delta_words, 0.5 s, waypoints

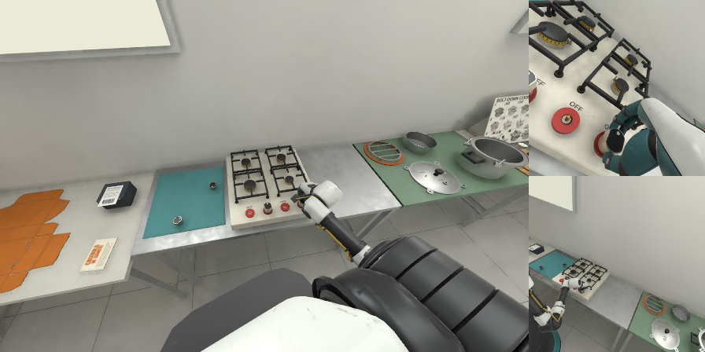R 172 666 436, 0 100 1, -17 -1 99, 31, tips 15 23 124, 24 69 125, 6 68 125, -10 43 56, -22 42 51. Base. Head -26 49. Camera 760, 0 75 66, 100 0 0

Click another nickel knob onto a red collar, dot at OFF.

R left 1 up 2 tipaway 0 open 7t500495500i500505500m500505501r499500501l501500500 B500499500
